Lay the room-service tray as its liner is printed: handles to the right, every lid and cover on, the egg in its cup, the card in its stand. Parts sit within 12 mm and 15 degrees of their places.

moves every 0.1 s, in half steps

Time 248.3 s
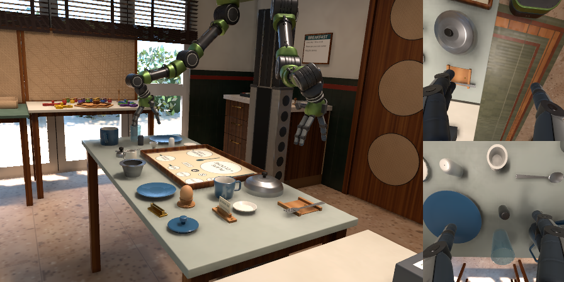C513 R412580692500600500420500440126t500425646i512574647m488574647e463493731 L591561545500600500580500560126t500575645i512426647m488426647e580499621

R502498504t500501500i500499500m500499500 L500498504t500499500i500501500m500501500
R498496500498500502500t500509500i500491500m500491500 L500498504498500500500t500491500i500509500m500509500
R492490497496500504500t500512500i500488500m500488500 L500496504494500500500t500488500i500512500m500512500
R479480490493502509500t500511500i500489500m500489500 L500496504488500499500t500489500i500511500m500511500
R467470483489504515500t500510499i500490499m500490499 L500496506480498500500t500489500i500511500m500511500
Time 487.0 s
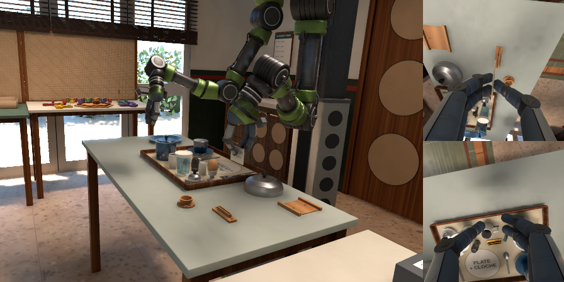C513 R436560592487599494457500590028t500477645i512522647m488522647e515528638 L516557479494598521414505450000t500507645i512492646m488493647e576539543

Lt500493497i500507497 B506459500
B506453500
B507447500
B508442499
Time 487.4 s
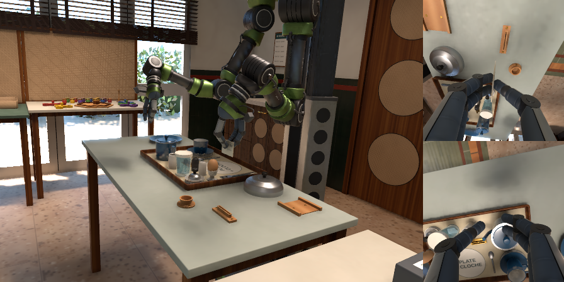C513 R430560611487599493457500590028t500477645i512522647m488522647e508528657 L510557498494598521414505450000t500507645i512492646m488493647e570539562

B508437499
B508434500
B509431500
B510429500
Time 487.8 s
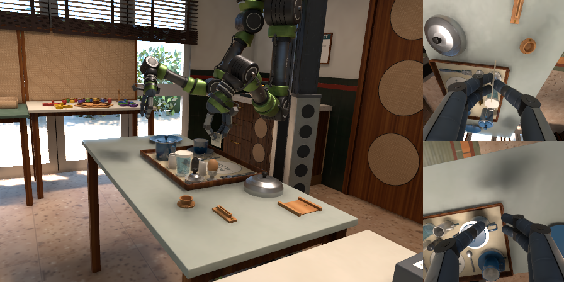C513 R421560639487599493457501590028t500477645i512522647m488522647e500528684 L501557525494598521414505450000t500507645i512492646m488493647e561539589

B510428499
B510428500
B510429500
B509430500
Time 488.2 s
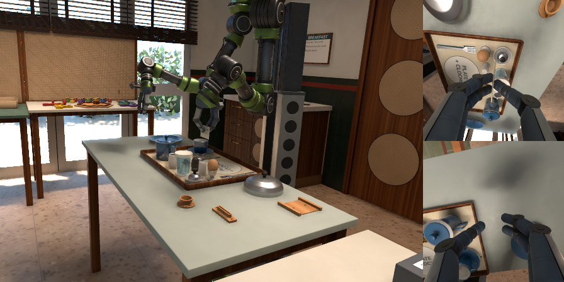C513 R411560668487599493457501590028t500477645i512522647m488522647e490528713 L491557555494598521414505450000t500507645i512492646m488493647e551539618

B509432499
Lm500508496 B508436499
B508440500
B507445500
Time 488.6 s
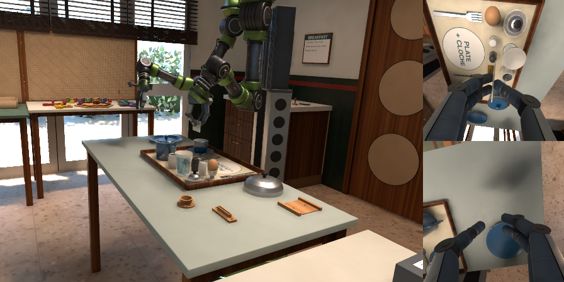C513 R404560693487599493457501590028t500477645i512522647m488522647e482529740 L483557579494598520413505450000t500507645i512492646m488493646e543539645

B507450500
B506457500
B505463500
B504470500
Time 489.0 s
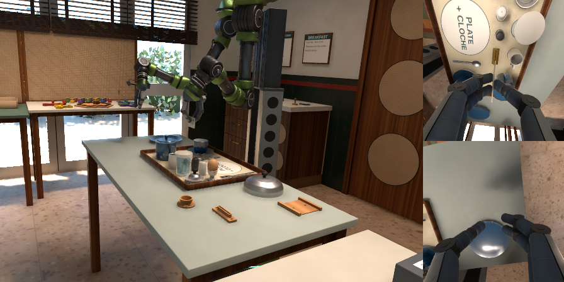C513 R397560712487599493457501590028t500477645i512522647m488522647e476528758 L477557599494598520413505450000t500507645i512492646m488493646e537539663

B503478500
B502486500
B501493499
hold
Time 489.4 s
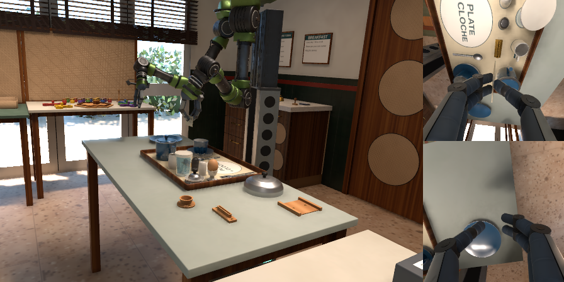C513 R394560721487599493457501590028t500477645i512522647m488522647e474529765 L474557608494598520413505450000t500507645i512492646m488493646e535539670

hold
hold
hold
hold
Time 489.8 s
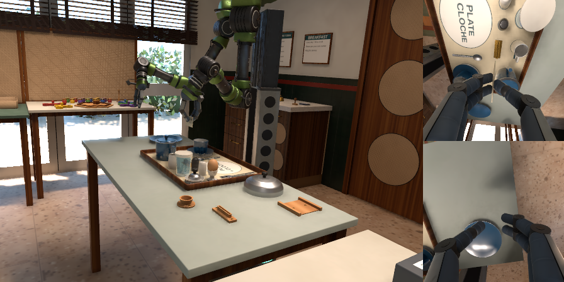C513 R395560720487599493457500590028t500477645i512522647m488522647e474528765 L474557606494598521413505450000t500507645i512492646m488493646e535539670

L500506504
L502516500
L502538498m500506497
L504556496
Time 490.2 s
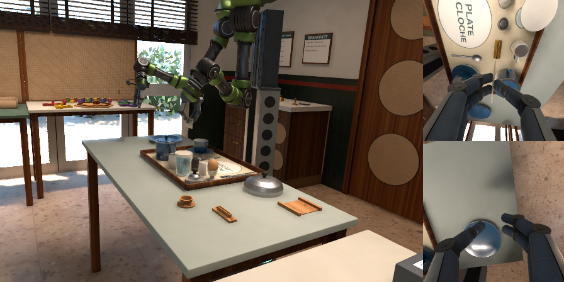C513 R394560720487599493457501590028t500477645i512522647m488522647e474528765 L474560607494598521413505450000t500507645i512492646m488493646e535539671

L502582496
L502598496
L502608498
L502608500500500500500
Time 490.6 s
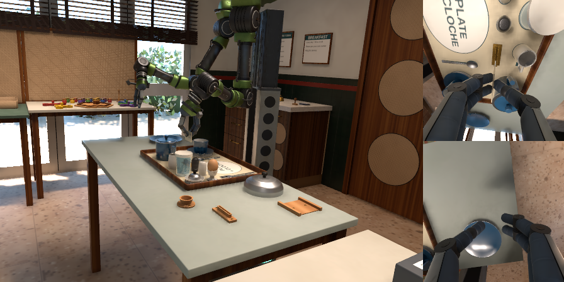C513 R395560720487599493457501590028t500477645i512522647m488522647e474528765 L474576606494598521413506451000t500507645i512492646m488493646e537539674

L502592502
L502574500
L502550502
L502530502
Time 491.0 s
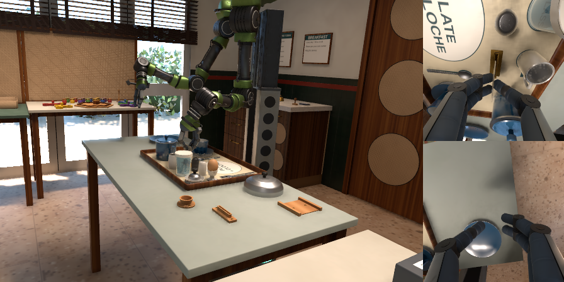C513 R395560720487599493457501590028t500477645i512522647m488522647e474528765 L474590605494598521413506451000t500507645i512492646m488493646e538538676

L502514502
hold
hold
L502500502
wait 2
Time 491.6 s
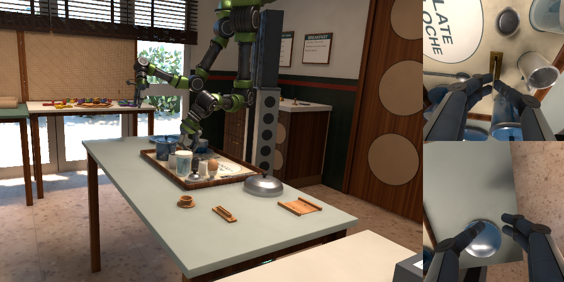C513 R395560720487599493457501590028t500477645i512522647m488522647e474528765 L474593605494598521413506451000t500507645i512492646m488493646e538538676

L504500498506504504500
L506502494513504509500
L507504491521504514500
L506508494523502514500
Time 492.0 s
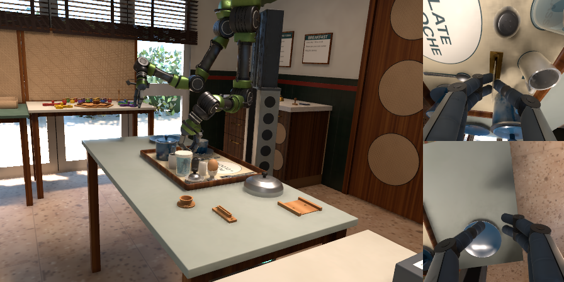C513 R395560720487599493457501590028t500477645i512522647m488522647e474528765 L474593605492596526412505452000t500507645i512492646m488493646e536539674

L504512496517500511500
L504514498508500505500
L504510498
L506506498
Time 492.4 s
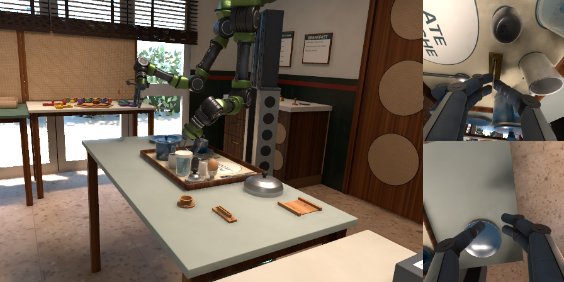C513 R395560720487599493457501590028t500477645i512522647m488522647e474528765 L475596604486593535412504453000t500507645i512492646m488493646e535539671

L506504496498500498500
L506504498496500498500
L502504500490500495500
L498506506483500491500
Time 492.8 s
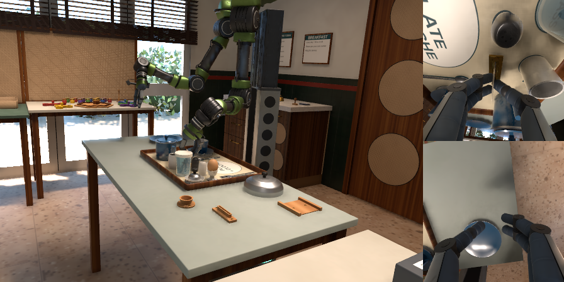C513 R395560720487599493457501590028t500477645i512522647m488522647e474528765 L475597603487594533412505453000t500507645i512492646m488493646e535539671

L497508510479500488500
L495508512479500488500
L497504510485500491500
L498502504492500497500
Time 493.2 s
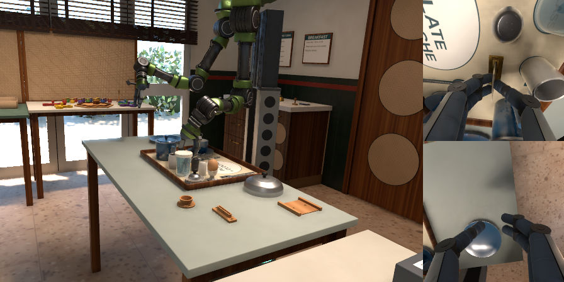C513 R395560720487599493457501590028t500477645i512522647m488522647e474528765 L475598605494597522412505453000t500507645i512492646m488493646e538539675

hold
hold
L502498502
Lt500495498i500506497m500505498
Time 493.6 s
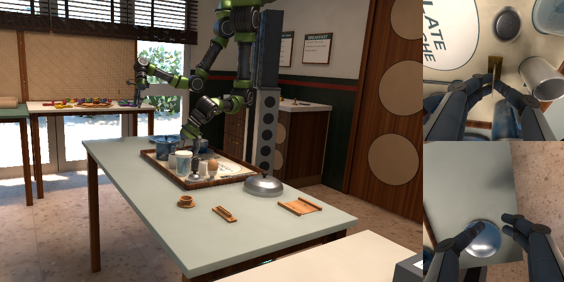C513 R395560720487599493457501590028t500477645i512522647m488522647e474528765 L475599605494598520412505452000t500507645i512492646m488493646e538538675

Lt500498499i500502499m500502499
Lt500501500i500499500m500499500
Lt500502500i500498500m500498500
Lt500503500i500496500m500497500
Lt500504500i500496500m500496500
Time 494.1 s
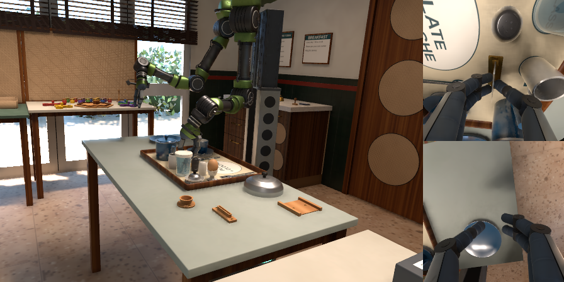C513 R395560720487599493457501590028t500477645i512522647m488522647e474528765 L475598605494598520412505452002t500509645i512490646m488491646e538538676

Lt500506500i500495500m500495500
hold
Lt500504500m500497500
hold
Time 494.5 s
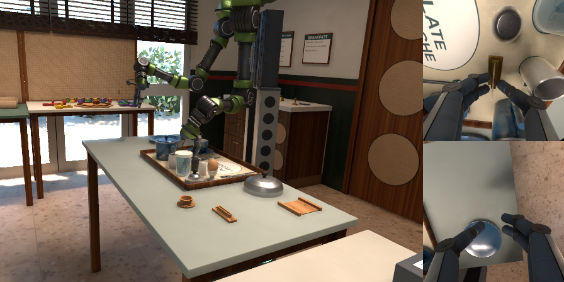C513 R395560720487599493457501590028t500477645i512522647m488522647e474528765 L475598605494598520412505452011t500515645i512486646m488486646e538538676

hold
hold
R509498509500502500500 L502490502
R516498519498504498500 L502478502
R531496540498510498500 L502456502500502500500
